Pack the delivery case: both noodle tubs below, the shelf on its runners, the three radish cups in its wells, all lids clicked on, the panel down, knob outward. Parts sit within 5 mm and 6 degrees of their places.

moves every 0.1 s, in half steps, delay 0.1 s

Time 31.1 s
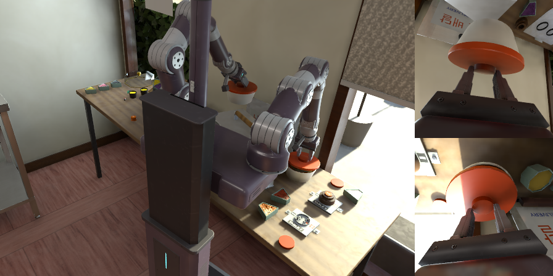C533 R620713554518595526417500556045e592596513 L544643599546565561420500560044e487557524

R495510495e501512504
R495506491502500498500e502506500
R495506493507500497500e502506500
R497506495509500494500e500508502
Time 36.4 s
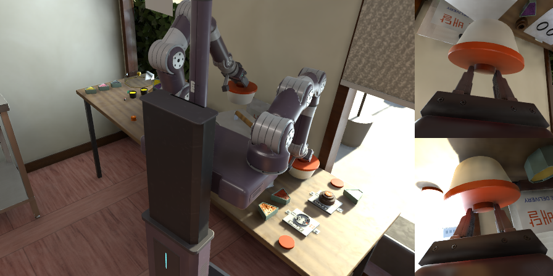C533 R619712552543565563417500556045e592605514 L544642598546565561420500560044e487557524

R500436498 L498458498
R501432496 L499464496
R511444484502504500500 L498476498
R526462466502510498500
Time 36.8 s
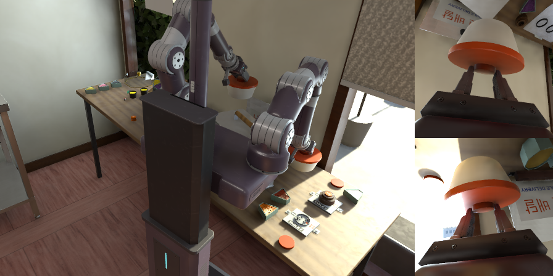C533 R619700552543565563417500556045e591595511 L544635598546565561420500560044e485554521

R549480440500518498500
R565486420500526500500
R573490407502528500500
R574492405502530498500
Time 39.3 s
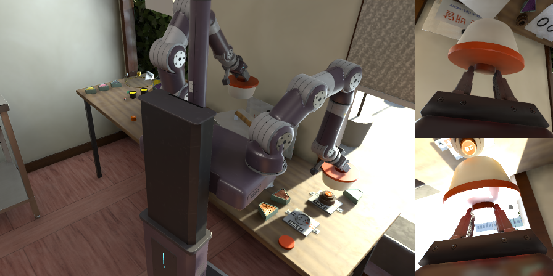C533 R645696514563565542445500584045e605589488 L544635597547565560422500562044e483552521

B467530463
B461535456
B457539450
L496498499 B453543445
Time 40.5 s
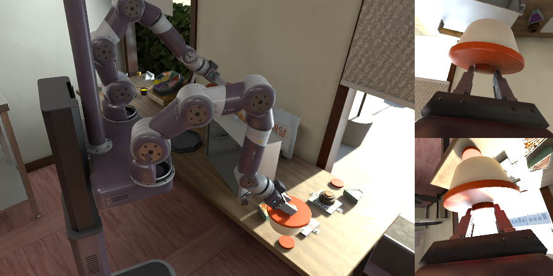C533 R575695450575565510487500599045e529589444 L520635569568565534456500590044e433552527

B458538451
B463534457
B468529464
B474523471
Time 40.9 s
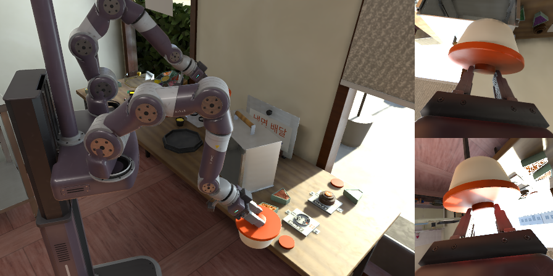C533 R547695437576565499501500600045e501589437 L510635562573565523470500595044e418552533

B481517478
B488511486
hold
hold
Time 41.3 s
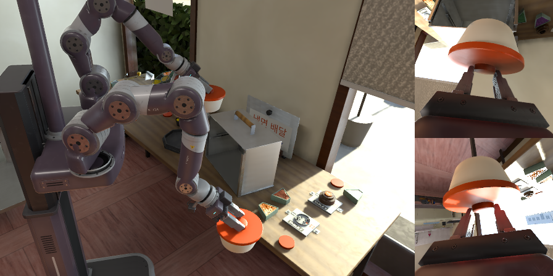C533 R533695432576565494508500600045e487589436 L505635560574565518476500597044e412552537

hold
hold
hold
hold
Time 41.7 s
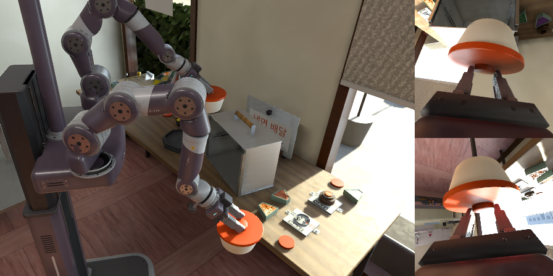C533 R534696432576565494508500600045e487589436 L506635560574565518476500597044e412552537

hold
hold
hold
hold
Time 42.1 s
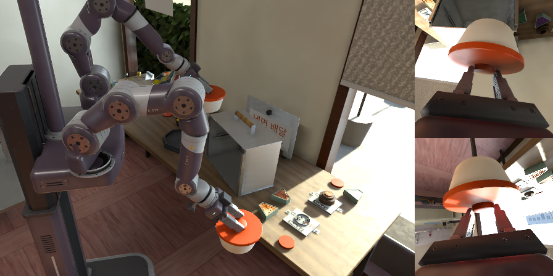C533 R534696432576565494508500600045e487589436 L505635560574565518476500597044e411552537

hold
L494492501
L492476499
Re498500500 L489462496e483482495
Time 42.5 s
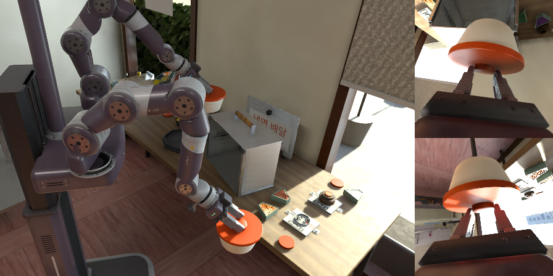C533 R534696432576565494508500600045e487589436 L505635560574565518476500597044e411552537

L476468486500502500500
L461488477500504500500
L458516474500506500500
L465538478
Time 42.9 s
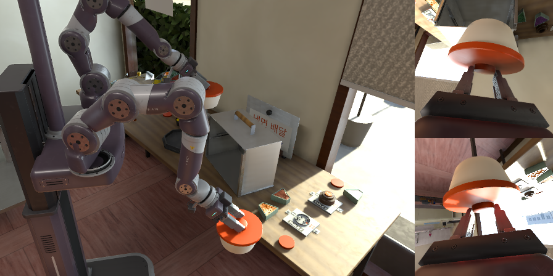C533 R534696432576565494508500600045e487589436 L501630557574565517477500597044e405549536

L473572483500504500500
L476598488
L482612489
L485612493500502500500
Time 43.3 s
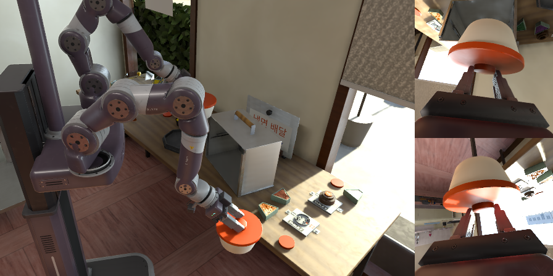C533 R534696432576565494508500600045e487589436 L495644553575564515480500598044e411552537

L489614496
L490614498
L492614499
L494614499
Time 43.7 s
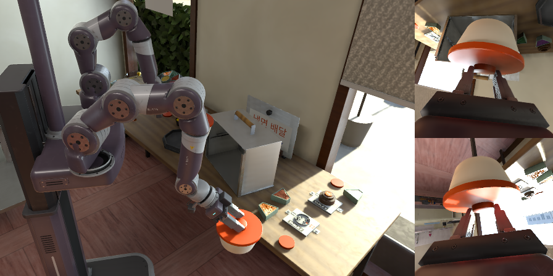C533 R534696432576565494508500600045e487589436 L494668552575564515481499598044e430565540

L494614501
L494614501
L494610501
L494602499
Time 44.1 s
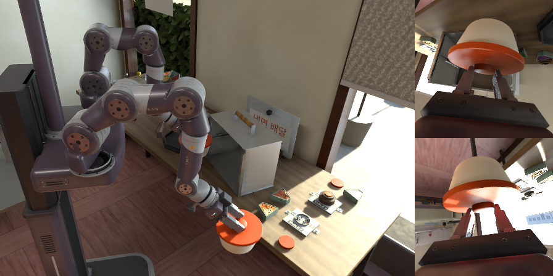C533 R534696432576565494508500600045e487589436 L494692552575564515481500598044e446586543

L494576499
L494548501
L496520501
hold
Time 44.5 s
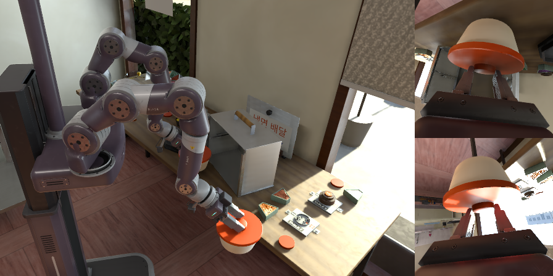C533 R534696432576565494508500600045e487589436 L494708552575564515481500598044e452603544

L496498499
L498498500500502500500
hold
L498496502
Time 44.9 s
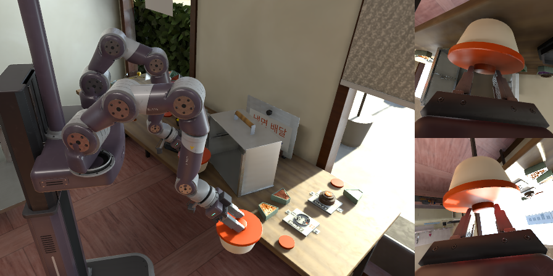C533 R534696432576565494508500600045e487589436 L494710552575565514482500598044e453604544

hold
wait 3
L498498500
L500498500
hold
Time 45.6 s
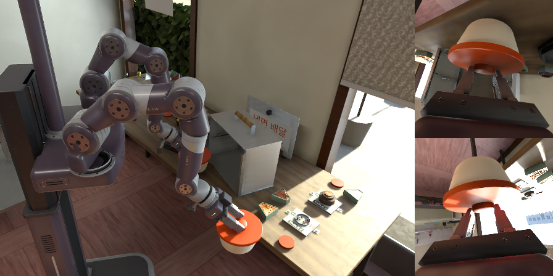C533 R534696432576565494508500600045e487589436 L494710552575565514482500598044e453604544

hold
hold
L515496509500498500500
L537498519498496500500
L562498529498496498500
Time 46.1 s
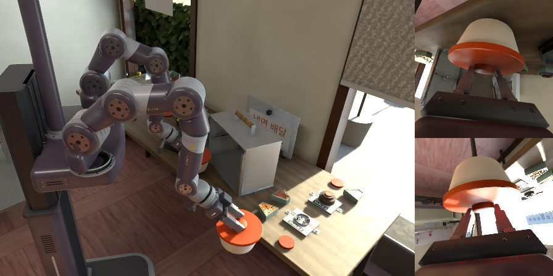C533 R534696432576565494508500600045e487589436 L495710553575565514482500598044e453603545

L573500535500496498500
L571502535500496498500
L560502531500496498500
L554504528500496500500
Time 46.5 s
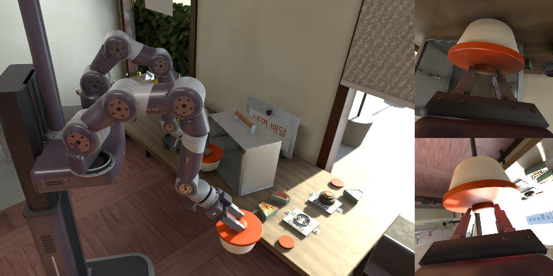C533 R534696432576565494508500600045e487589436 L510711559574565516479500598044e456605547

L556504530500496500500
L563502536500496498500
L568502541500496498500
L570500543500494500500
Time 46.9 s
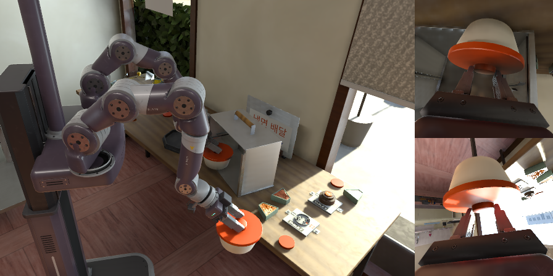C533 R534696432576565494508500600045e487589436 L523712565574565518476500597044e460609550

L566500540
L549504531500496498500
L531510520
L513508508
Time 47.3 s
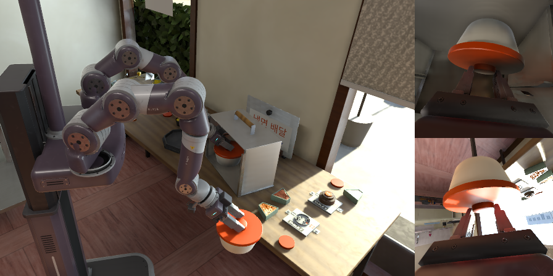C533 R534696432576565494508500600045e487589436 L537714573573565520473501596044e463615553

hold
hold
hold
hold
R490496521500496500500 L496500499500500500520
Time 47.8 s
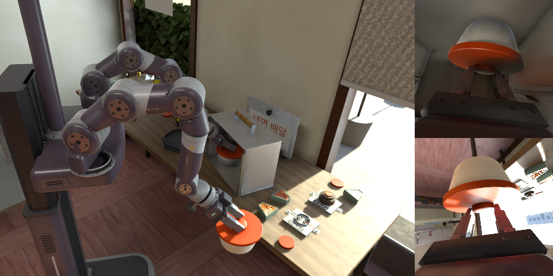C533 R534696432576565494508500600045e487589436 L539715575574564521472500596044e464617553

R484498544500490500500 L494500499
R476500577500480500500 L482492497
R470502600500474498500 L467480492
R466504612500470498500 L446470484
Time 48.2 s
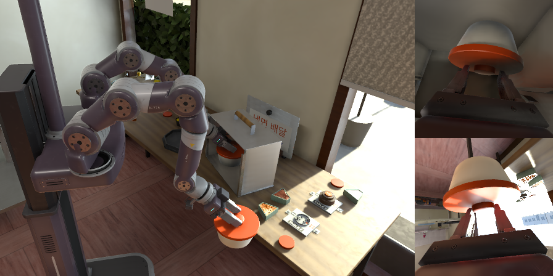C533 R532696440576565499501500600045e487589441 L537715574573565521472500596064e464616553

R463504615500468500500 L431466478
R465504616500468500500 L416466469500502500500
R465504616500468500500 L409466463
R466504614500466500500 L411462464500502500500
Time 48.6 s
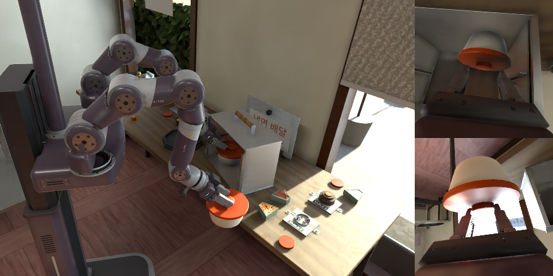C533 R525698464574565515480500598045e486591456 L524709570574564521473500596064e459606551

R464504613500466500500 L422456468500502500500
R464504613500468500500 L449456479
R463506615500470500500 L475454490500502500500
R465510616500470500500 L494434497
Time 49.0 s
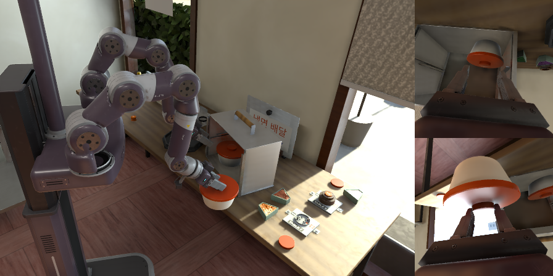C533 R518700488569565531458500591045e481593471 L509700564574565520474500596064e453596548

R466516612500470500500 L500410500
R466524602500472500500 L500398500
R468530588502476500500 L498400498
R478534557502484500500 L498422498
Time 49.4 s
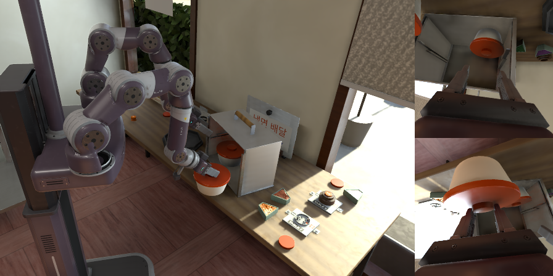C533 R512704511561566544441501581045e475597484 L508684564574565519474500597064e445581547

R489528527 L500448498
R497516506 L502474498
hold
hold
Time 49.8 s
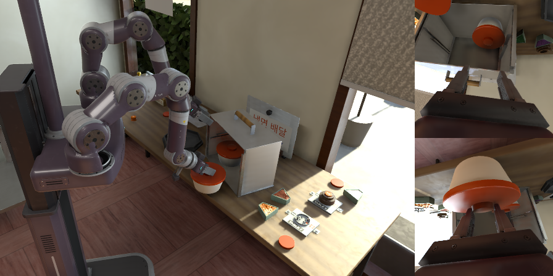C533 R509710519557566549435500576045e474603489 L508673563574565519474500597064e439572545

hold
R498496500
hold
hold
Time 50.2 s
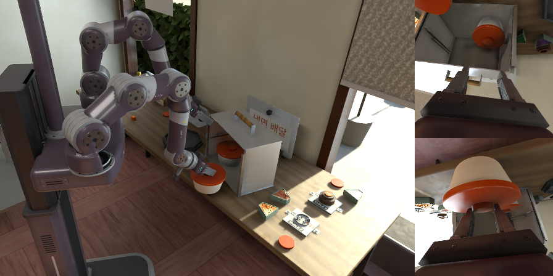C533 R510710519557566549435500576045e474603489 L508673563574565519474500597064e439572545

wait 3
R499496496 L499498496
hold
hold
R498496498
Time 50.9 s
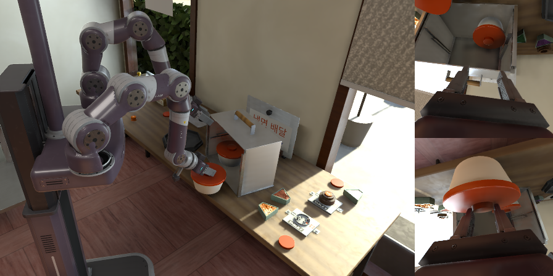C533 R510710519557566549435500576045e474603489 L508673563574565519474500597064e439572545

hold
R500496500
R517496509
R535496520
R557498534500502498500
R568500541500504498500
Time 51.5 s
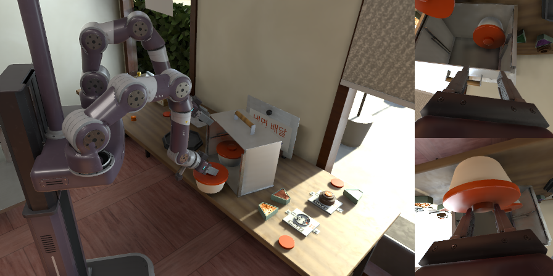C533 R514710521558566549435500576045e475604489 L508673563574565519474500597064e439572545

R568498539502504498500
R560500531502504500500
R557502524 L496496497
R559504523500504498500
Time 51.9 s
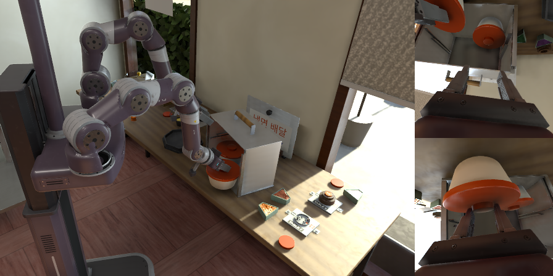C533 R528711529559565547437500578045e477607489 L508673563574565519474500597064e439572545

R566504526500504498500
R572502529500504498500
R578500528502504500500
R575500525502504498500
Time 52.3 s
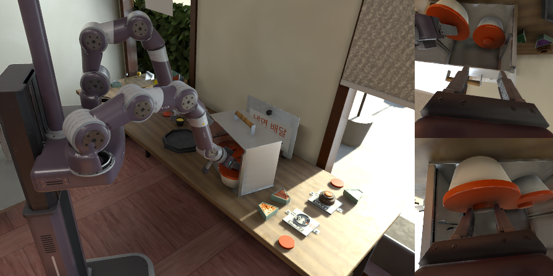C533 R542713535560566546439500579045e480615489 L508673563574565519474500597064e439572545

R556504518500504498500
R532508512
R513504504
hold
